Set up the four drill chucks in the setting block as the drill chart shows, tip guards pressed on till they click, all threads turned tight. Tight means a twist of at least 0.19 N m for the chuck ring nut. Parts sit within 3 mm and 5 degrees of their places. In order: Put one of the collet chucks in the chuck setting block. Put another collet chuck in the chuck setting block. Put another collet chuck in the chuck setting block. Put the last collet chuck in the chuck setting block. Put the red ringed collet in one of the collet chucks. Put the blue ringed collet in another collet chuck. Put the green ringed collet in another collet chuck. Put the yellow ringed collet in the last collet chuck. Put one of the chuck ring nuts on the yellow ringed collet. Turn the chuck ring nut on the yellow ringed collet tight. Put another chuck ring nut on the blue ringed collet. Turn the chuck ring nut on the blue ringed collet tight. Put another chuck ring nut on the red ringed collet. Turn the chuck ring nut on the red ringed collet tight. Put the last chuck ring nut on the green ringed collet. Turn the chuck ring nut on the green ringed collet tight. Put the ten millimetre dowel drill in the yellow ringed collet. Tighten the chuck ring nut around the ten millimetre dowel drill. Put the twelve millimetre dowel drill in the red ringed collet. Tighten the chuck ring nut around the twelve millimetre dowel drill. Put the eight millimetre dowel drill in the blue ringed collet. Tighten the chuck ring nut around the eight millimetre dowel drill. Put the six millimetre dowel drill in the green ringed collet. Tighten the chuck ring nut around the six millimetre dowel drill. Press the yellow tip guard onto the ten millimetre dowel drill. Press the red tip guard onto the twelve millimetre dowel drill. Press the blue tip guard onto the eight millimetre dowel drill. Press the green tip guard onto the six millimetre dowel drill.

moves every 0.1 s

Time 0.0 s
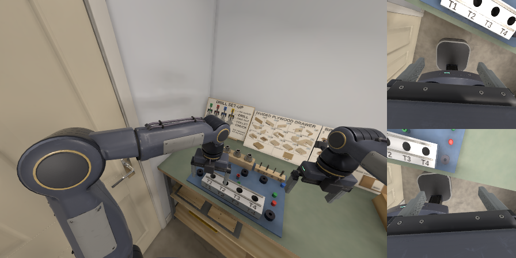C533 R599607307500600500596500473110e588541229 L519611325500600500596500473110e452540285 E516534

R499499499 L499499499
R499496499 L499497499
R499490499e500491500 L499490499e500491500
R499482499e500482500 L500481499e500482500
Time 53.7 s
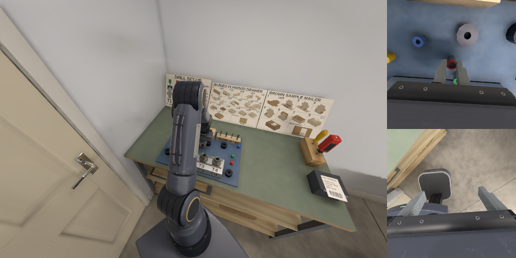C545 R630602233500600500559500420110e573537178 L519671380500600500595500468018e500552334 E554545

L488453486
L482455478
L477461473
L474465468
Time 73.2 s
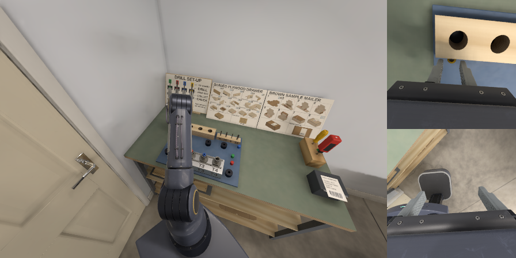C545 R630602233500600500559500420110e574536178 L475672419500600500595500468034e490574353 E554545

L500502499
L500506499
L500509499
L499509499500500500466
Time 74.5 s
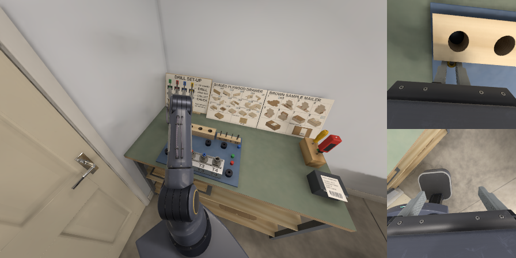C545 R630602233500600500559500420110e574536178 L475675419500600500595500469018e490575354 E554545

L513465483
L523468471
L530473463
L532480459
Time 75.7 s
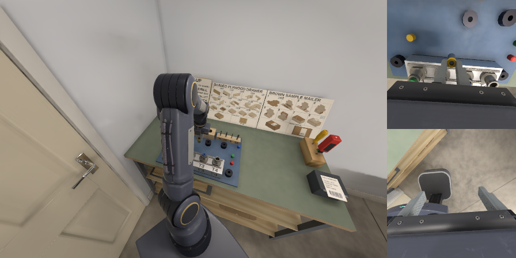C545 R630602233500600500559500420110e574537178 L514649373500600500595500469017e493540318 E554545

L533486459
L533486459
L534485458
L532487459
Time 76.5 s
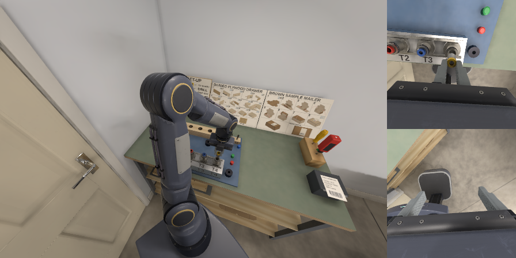C545 R630602233500600500559500420110e574537179 L537646345500600500595500468017e490536309 E554545

L500512498
L499506500
hold
hold
hold
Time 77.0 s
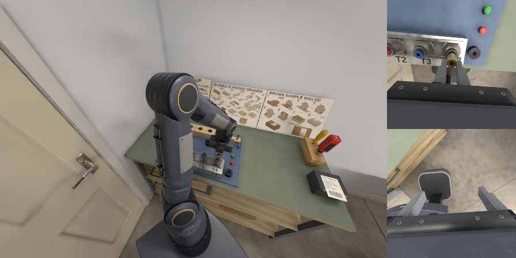C545 R630602233500600500559500420110e574537179 L537649345500600500595500469017e492536310 E554545

L499501499
L499502499
L499504499
L499505500
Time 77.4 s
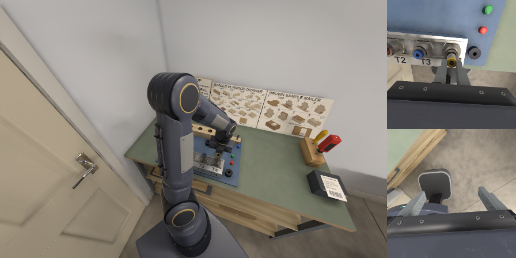C545 R630602233500600500559500420110e574537179 L537650345500600500595500469017e493537310 E554545

L499508500
L499510499e511501501
L499511499
L499509499
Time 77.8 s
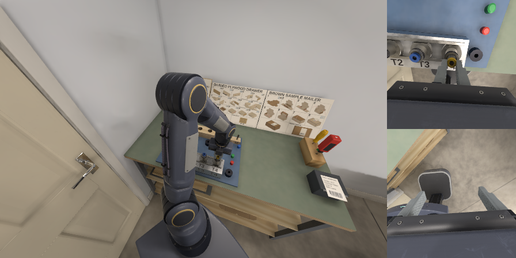C545 R630602233500600500559500420110e574537179 L537654345500600500595500468017e497537311 E554545

L499507500
L499506500
hold
hold
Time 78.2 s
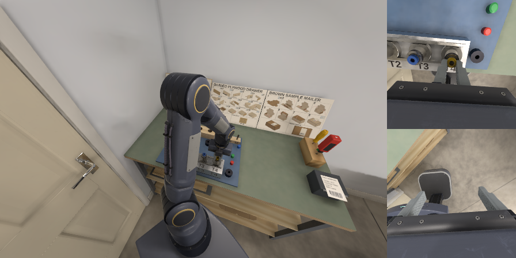C545 R630602233500600500559500420110e573537179 L537657345500600500595500468017e499538312 E554545

hold
L499500499500500500516
hold
hold
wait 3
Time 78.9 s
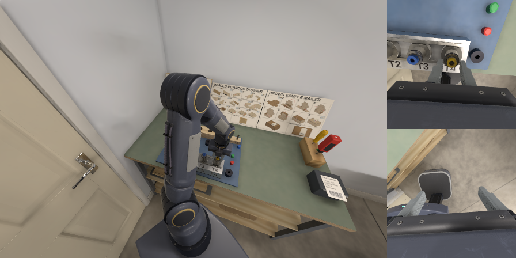C545 R630602233500600500559500420110e573537179 L537657345500600500595500468033e499538312 E554545

L500492499
L500480499500502500500
L506473496501513500500
L516476491500529500500
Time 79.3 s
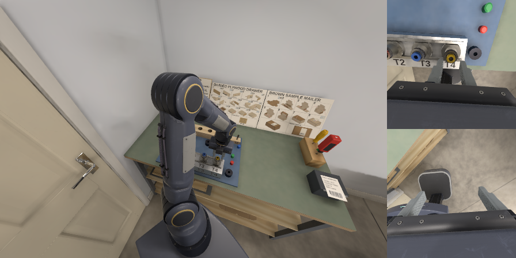C545 R630602233500600500559500420110e573537179 L537652345500600500594500466033e494536310 E554545

L524485487500541500522
L527493486500547500500
L527501485500549500500
L527509485500548500500
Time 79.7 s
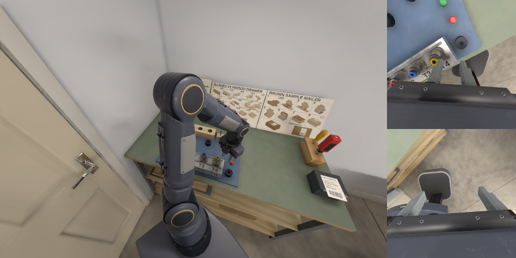C545 R630602233500600500559500420110e574537179 L549647339500600500551500414036e497537310 E554545

L521523488500539500500
L513538493500524500500
L505546496500512499500
L501545498
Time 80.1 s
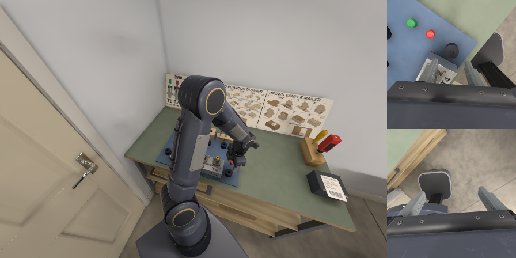C545 R630602233500600500559500420110e573537179 L555661336500600500513500401055e510541316 E554545

L499536499
L499526500
L499515500
L499508500
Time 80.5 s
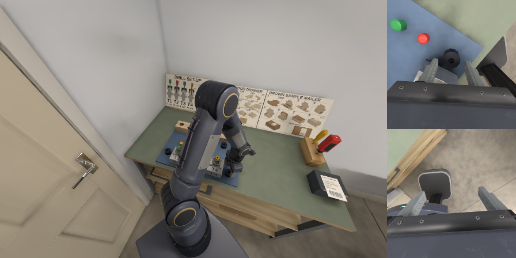C545 R629602233500600500559500420110e573537178 L556673336500600500512500401055e519546320 E554545

hold
hold
hold
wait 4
L499505501
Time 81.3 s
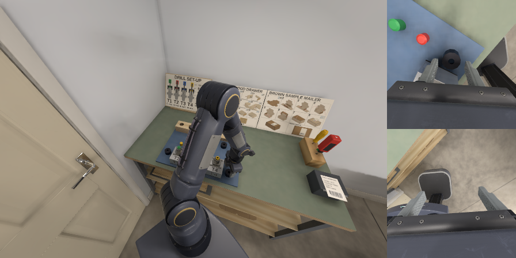C545 R630602233500600500559500420110e573537179 L556674336500600500513500401055e519547321 E554545

L499510501
L499515500
L499515499500500500460
L499512499500500500460
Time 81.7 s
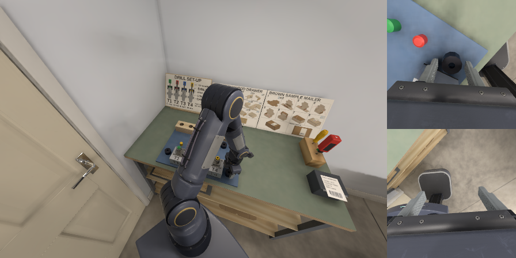C545 R630602233500600500559500420110e573537178 L555679336500600500513500401055e524550323 E554545

L499507500500500500460
L499503500500500500460
L499502500500500500490
L499502500500500500490
L499502500500500500490
hold
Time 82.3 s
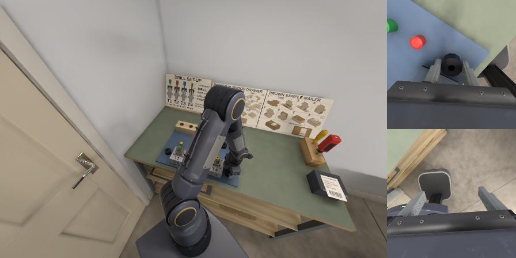C545 R630602233500600500559500420110e573537179 L556681336500600500513500401041e525551323 E554545

hold
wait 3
L499487500
L499471500
L499455499500498500500
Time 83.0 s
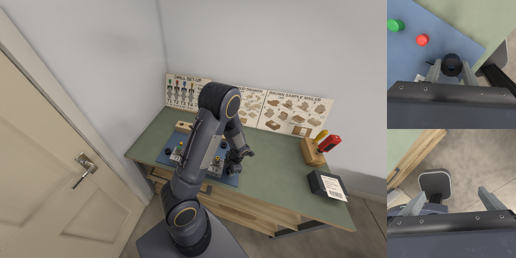C545 R629602233500600500559500420110e573537178 L555673336500600500513500401041e520548321 E554545

L498449500500494500500
L495453502500478500500
L492464503500461500500
L492474504500452500500
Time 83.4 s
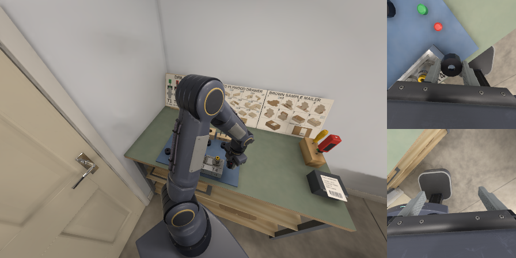C545 R630602233500600500559500420110e573537179 L553655337500600500550500414041e507539314 E554545

L492481504500448500500
L491487504500449500500
L490489505500448500500
L490491505500449500500
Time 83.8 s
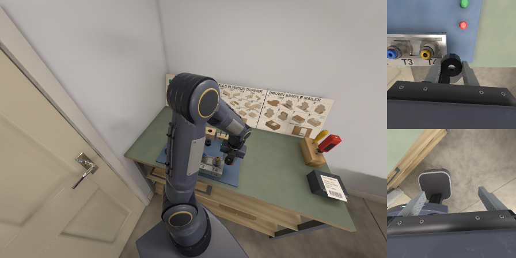C545 R630602233500600500559500420110e573537179 L550650339500600500595500470041e503537309 E554545

L491491505500448500500
L491492504500448500500e500496489
L490493504500449500500
L490494504500448500500
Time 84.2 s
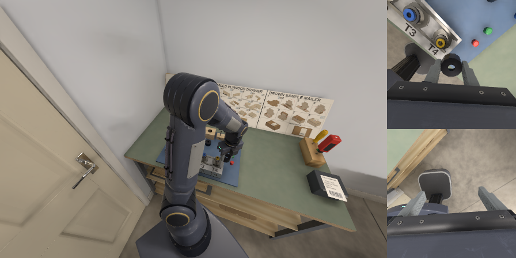C545 R630602233500600500559500420110e573537179 L546647341500600500590500543041e503535304 E554545

L490494504500449500500
L491494504500448500500
L491494504501448500500
L491495505501448500500
